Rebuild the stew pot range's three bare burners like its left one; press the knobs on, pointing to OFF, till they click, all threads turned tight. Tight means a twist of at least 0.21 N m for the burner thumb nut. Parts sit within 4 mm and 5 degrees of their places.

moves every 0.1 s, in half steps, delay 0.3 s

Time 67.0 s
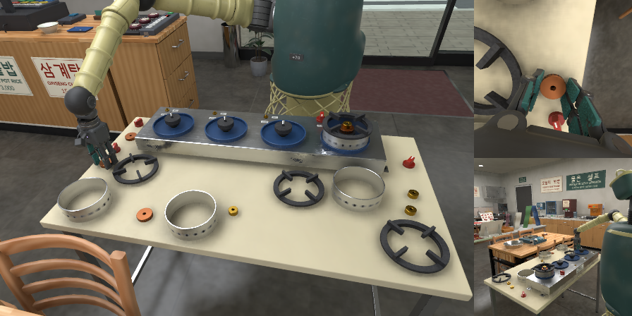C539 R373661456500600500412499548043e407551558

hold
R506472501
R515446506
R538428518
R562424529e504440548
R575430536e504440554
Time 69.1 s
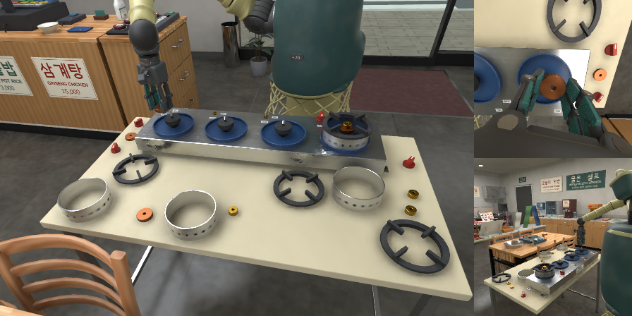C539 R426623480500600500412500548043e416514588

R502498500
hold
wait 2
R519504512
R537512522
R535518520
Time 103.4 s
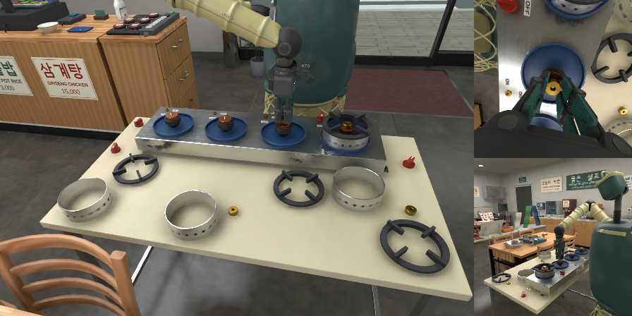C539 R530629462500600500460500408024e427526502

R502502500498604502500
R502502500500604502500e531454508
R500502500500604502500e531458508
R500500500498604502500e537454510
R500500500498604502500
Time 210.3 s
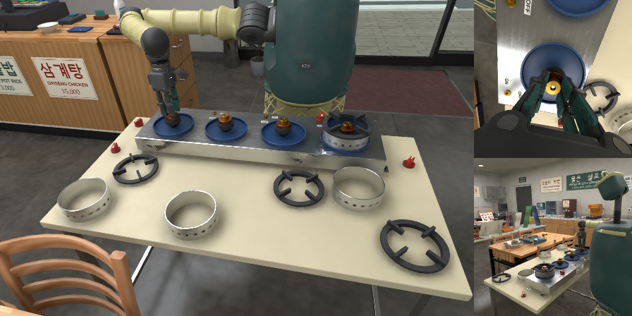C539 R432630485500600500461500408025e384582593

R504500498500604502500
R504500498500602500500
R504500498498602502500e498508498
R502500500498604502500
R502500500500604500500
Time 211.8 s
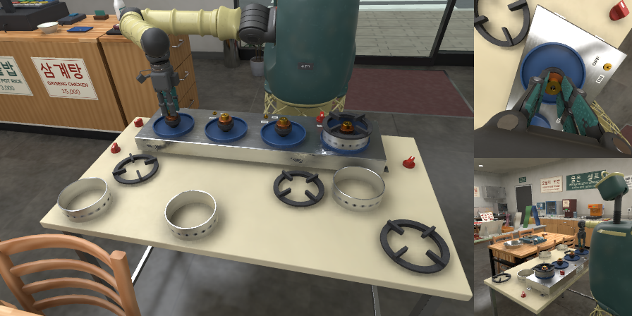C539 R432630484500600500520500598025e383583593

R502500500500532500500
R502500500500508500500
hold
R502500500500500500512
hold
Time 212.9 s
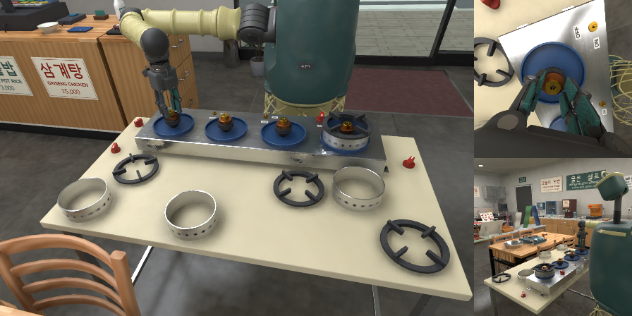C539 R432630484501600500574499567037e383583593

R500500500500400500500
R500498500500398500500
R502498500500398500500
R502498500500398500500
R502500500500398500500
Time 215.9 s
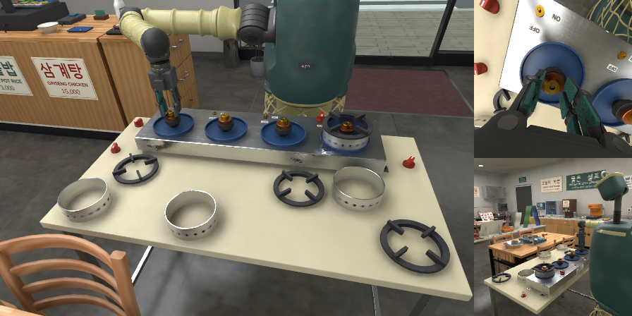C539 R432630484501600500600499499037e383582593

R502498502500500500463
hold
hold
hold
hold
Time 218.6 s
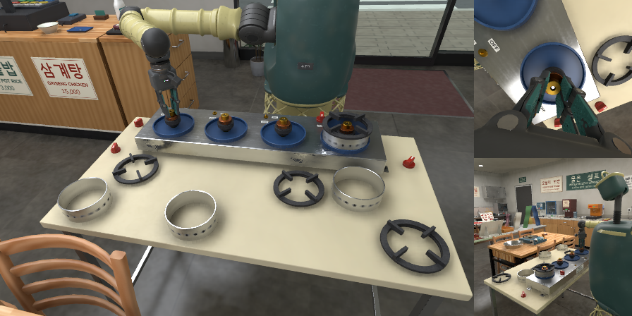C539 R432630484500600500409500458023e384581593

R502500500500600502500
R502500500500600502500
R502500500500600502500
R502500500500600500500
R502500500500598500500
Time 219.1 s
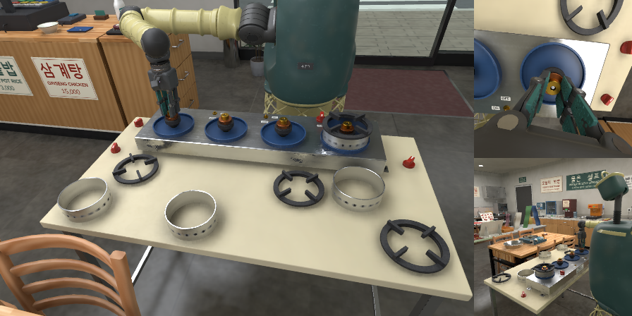C539 R432630484500600500414500550023e384581593

R502500500500586502500
R502500500500570500500
R502500500500552500500
R502500500500536500500
R502500500500522500500
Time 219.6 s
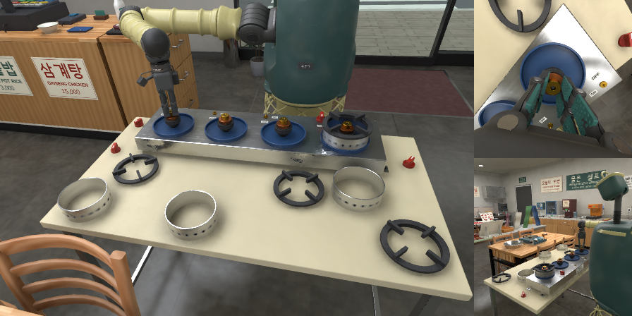C539 R432630484500600500482500598024e384581593

hold
R502500500
hold
R502500500500504500500
R502500500500518500500
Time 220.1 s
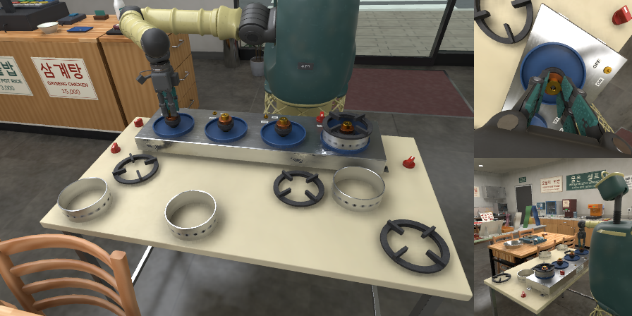C539 R432630484500600500504500600025e384581593

R502500500500530500500
R500500500502522500500
R502500500500508500500
hold
R502500500500500500500
R502500500500504500500
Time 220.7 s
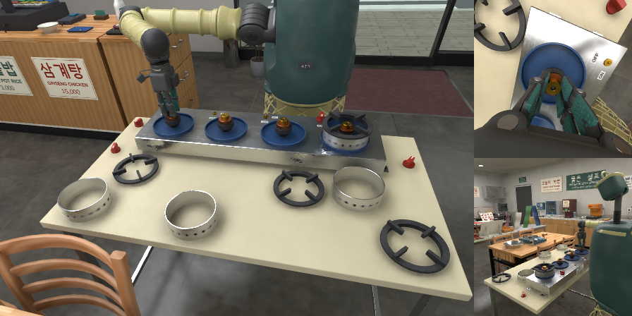C539 R432630484501600501519499598024e384581593

R502500500500530500500
R502498500500554500500
R502498500500540500500
hold
R504498500500504500500
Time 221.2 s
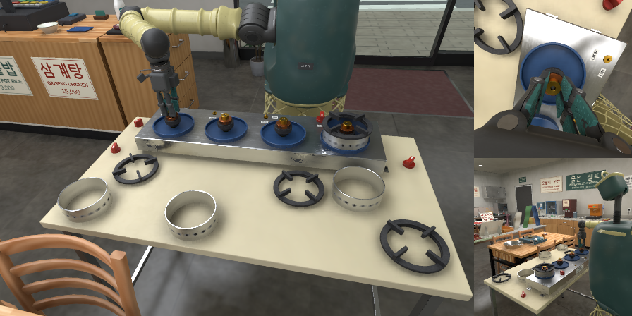C539 R432631484500600500530500595023e384581593

hold
hold
R502498500500518500500
R502498500500532500500
R502498500500524500500
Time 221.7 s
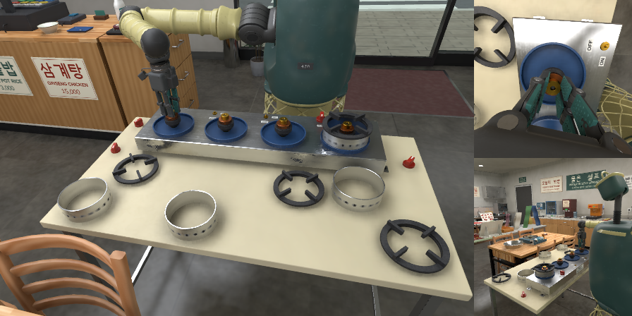C539 R432631484500600500546500589023e384581593

R502500500500510500500
hold
hold
R502500500500504500515
hold
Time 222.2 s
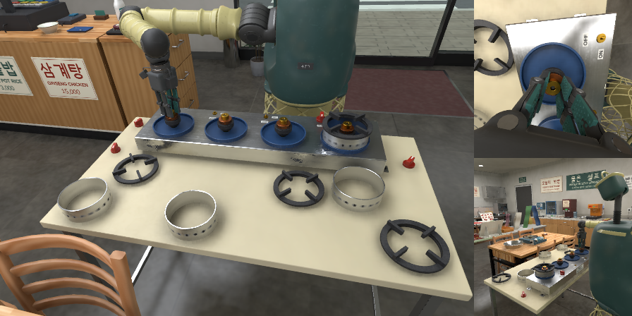C539 R432630484500600500558500581023e384581593

R502500500500502500500
R502498500
hold
hold
hold
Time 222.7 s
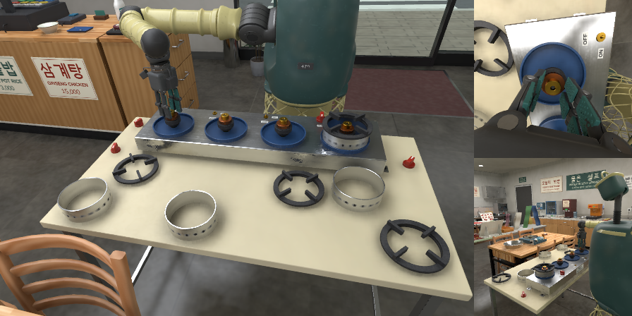C539 R432630484500600500559500580039e384581593

R500478496500498500500
R494460487500494500481e499488488
R481466460500484500500e500466468
R466484431502474500500
R455496411500468500500
R453508405500464500500
R453514405498464500500
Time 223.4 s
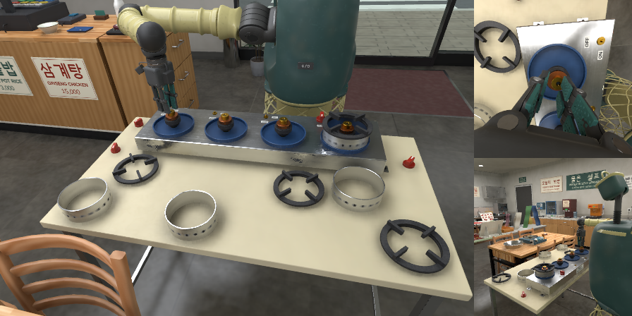C539 R430625480501600500554500584020e383577590

R453516403498464500500e513456420
R453518403498464500500e515466418
R453520405498466500500e517472418
R451520405496464502500e519476417
R453520405496464502500e521482417
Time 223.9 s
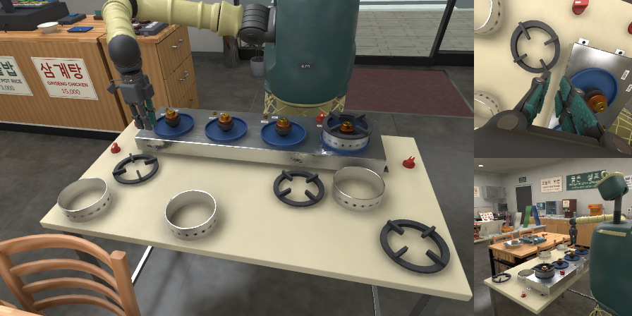C539 R417626455501600501524498597020e386560569

R453520403498464500500e524490413
R453520403498464500500e526498412
R453520405496464502500e528504412
R453518405496464502500e530510412
R453518409498466502500e532518412
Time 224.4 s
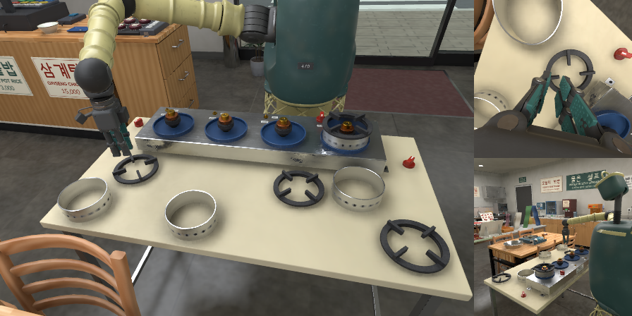C539 R403632428501600502490499600020e392554545

R458518414498468500500e535522415
R463516428498474500500e532524428
R471512445498480502500
R481508462496486502500
R489504477498490502500
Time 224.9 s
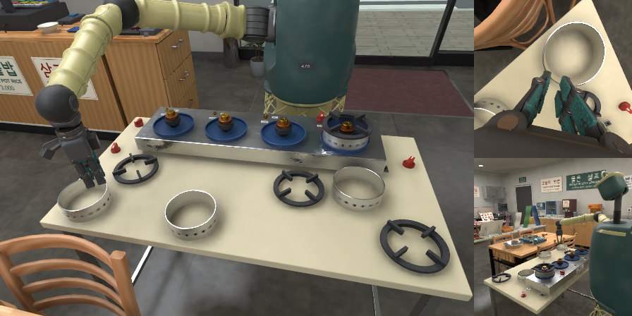C539 R390637403501600501459499591020e401557519

R493500491
hold
hold
hold
R502500500
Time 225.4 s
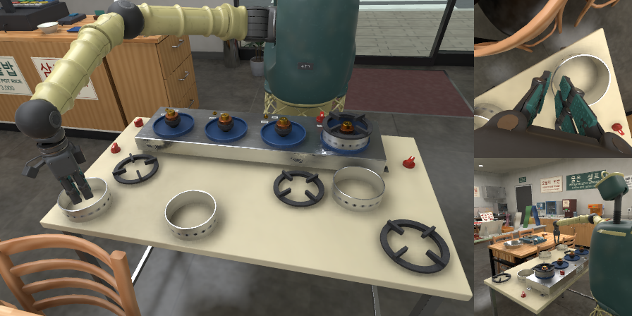C539 R385639393501600501447499585020e406561508

hold
hold
hold
R498526500498500500500
R498552500
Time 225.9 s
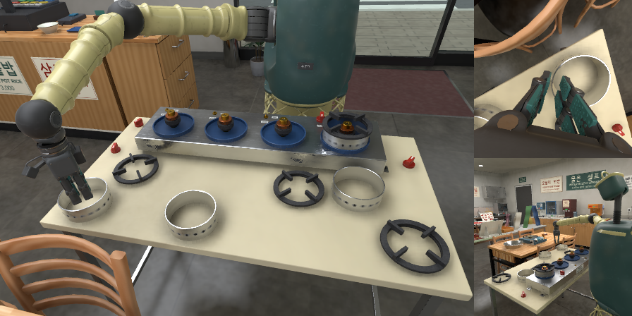C539 R385639393500600501448500585020e406561509

R498560500
R500552500e497526494
R502540502e496524498
R502534502e498518498
R502518500
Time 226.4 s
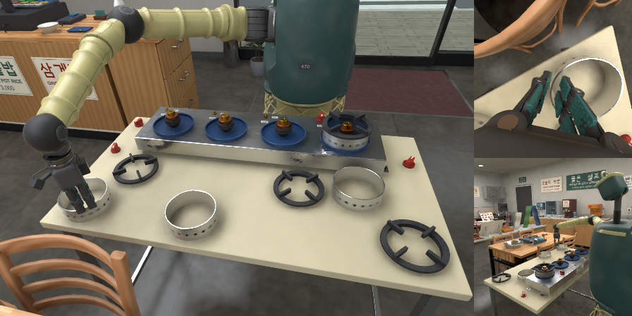C539 R384650393500600500448500585020e405564508

hold
hold
R502498502500500500480
hold
R500500500
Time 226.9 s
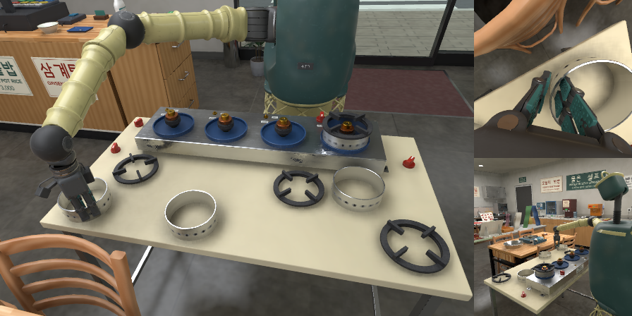C539 R384656393500600500448500585020e405568507

hold
hold
R502498500
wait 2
R505470506
R510442513
R526424535e481460544
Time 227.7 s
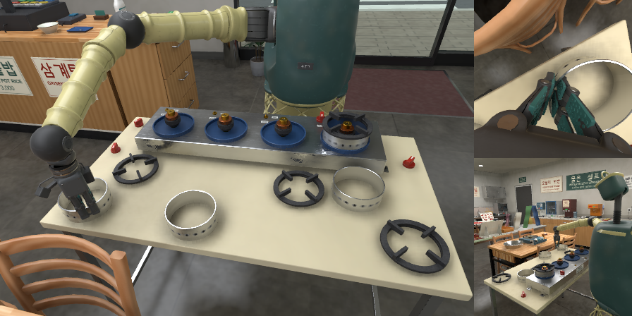C539 R384656393500600500448500585007e405568507

R541422556e471458566
R548430571e469458576
R555440578e471464580
R560450582e473472580
R560456584e475482575
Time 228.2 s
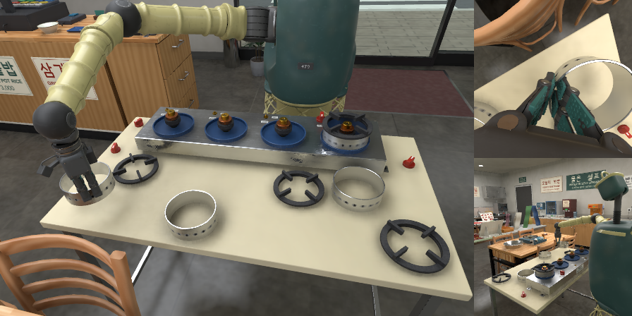C539 R389642400500600499448501585007e401560517

R560460586e476488573
R560462586e478496573
R560462586e480502571
R562462585504500500500e482504569
R562462585e485506562
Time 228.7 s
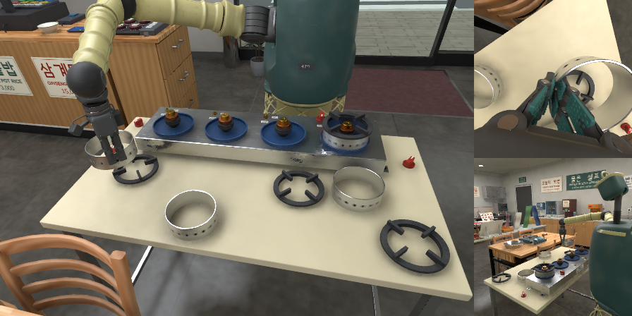C539 R405629422500600499448501585007e393553540

R562462585e487508562
R562464585e489512558
R562466585e489516558
R560472582e490518552
R557480578e491520545
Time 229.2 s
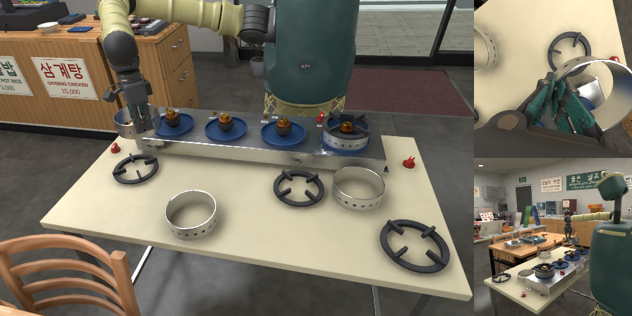C539 R422619445500600499448501585007e388555560

R548496565
R536512550
R522518530
R510518513
R504512504
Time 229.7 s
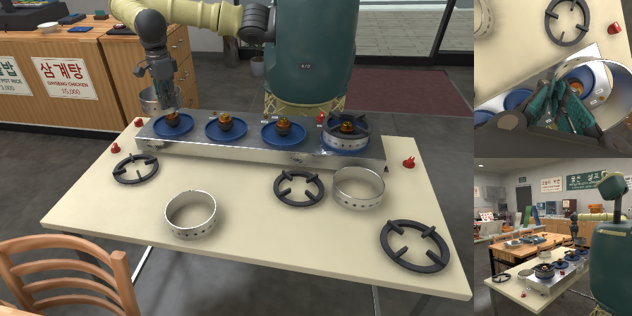C539 R438613466500600499448501585007e386561574

hold
hold
hold
hold
hold
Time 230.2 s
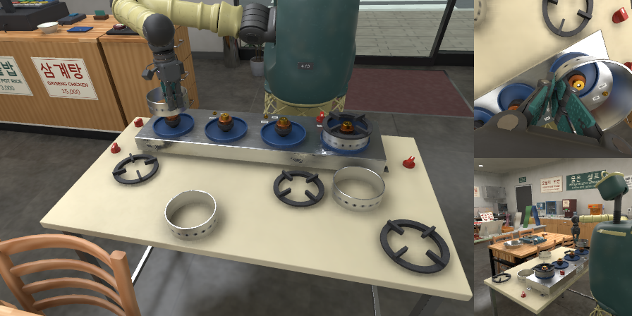C539 R441617471500600500448500585007e385563576

hold
R502526500502500502500
R504556500504500502500
R502568498
R500564500
R502546502
R502530502
R502522500
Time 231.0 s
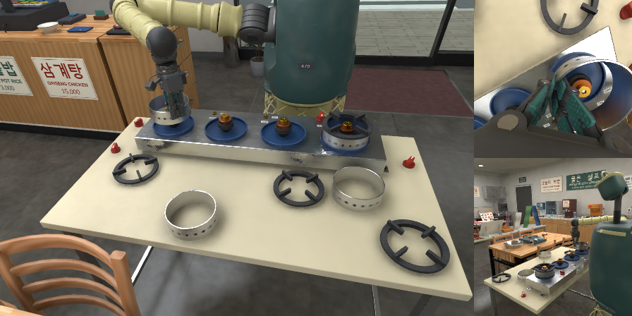C539 R441628470500600502448498585007e385564575

R502520502e500510496
R500512502502500502500
hold
R502500500
hold
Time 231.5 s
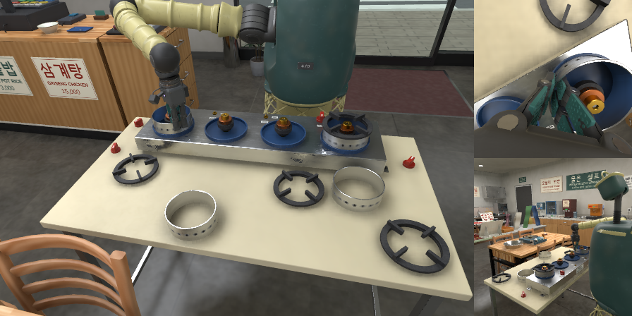C539 R441637470500600501448499585007e384566574

hold
R502502500500500500512
hold
R500500500
hold
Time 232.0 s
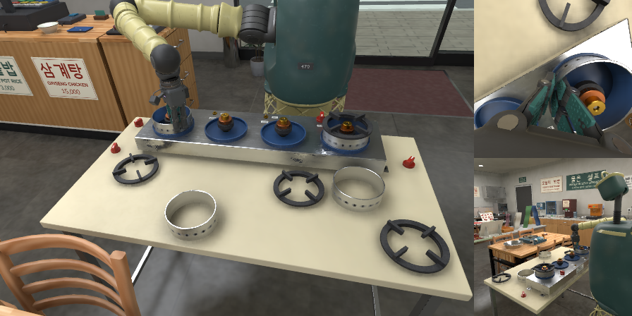C539 R441638470499600502448498585007e384566573

hold
hold
R502476500
R502452498
R506448485
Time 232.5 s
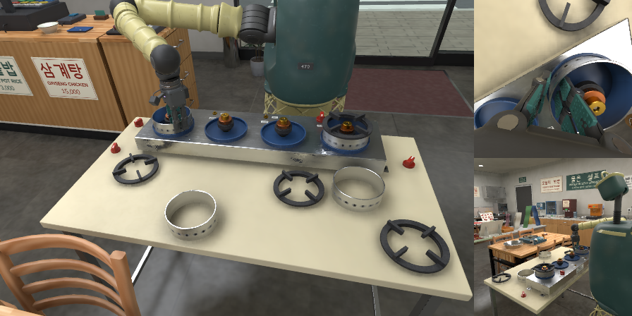C539 R441638470499600502448498585019e384566573

R510456469500500500500
R517474438
R524490413e524444409
R529502402e528454396
R529510402
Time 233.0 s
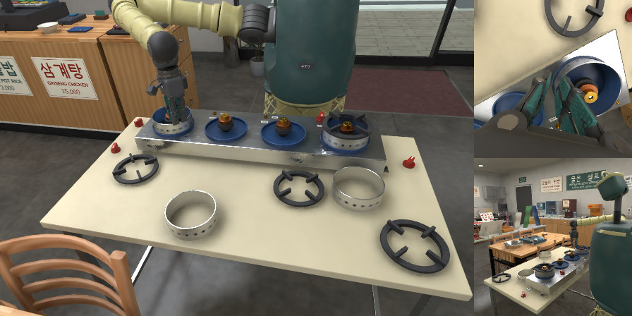C539 R442627465500600502448498585019e386561571

R529514402
R529516400e537476403
R529516402496500498500e538486409
R527518402e540492411
R527516402e542498411
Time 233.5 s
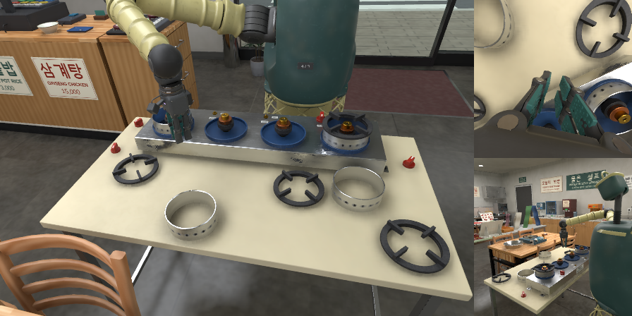C539 R449629438499600503448497585019e394548543

R527516402e546498412
R527518402e548502414
R529518402e551508416
R527518402496500500500e551514420
R527518402e553518421
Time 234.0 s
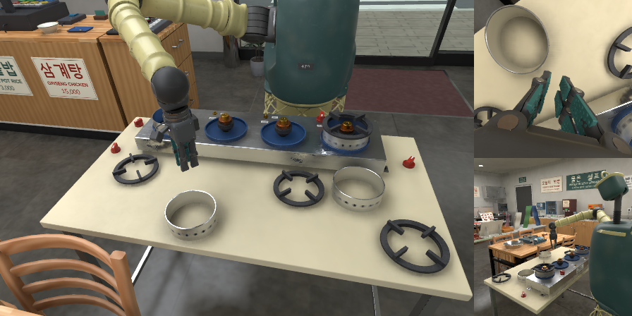C539 R456633411500600502448498585019e406545517

R526516408e554518427
R525514417e553520434
R520512431e544520447
R514510446e536516460
R510506463e525510473
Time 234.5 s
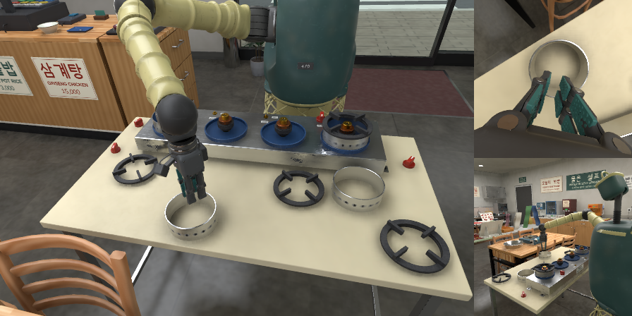C539 R463638385500600501448499585019e421549494

R507504477e514508484
R503500490
hold
hold
R500500500
